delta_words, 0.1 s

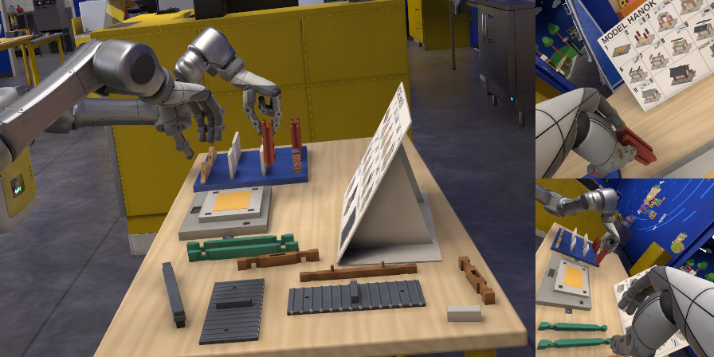R -161 296 1324, 15 96 23, 53 -28 80, 40, tips 14 23 134, 25 79 135, 6 79 136, -11 80 131. L -43 376 1757, 2 100 -1, -100 2 3, 3, tips 16 -37 133, 18 -65 135, 7 -48 68, -11 -46 60. Base. Camera 536, -3 27 96, 99 11 0

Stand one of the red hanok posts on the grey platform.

R right 0 close 1t500500501i500500500m500501500r500500500 L left 15 down 9 near 54 tipaway 0 close 3t504472488i503528488m500500500r500500500 B500500500
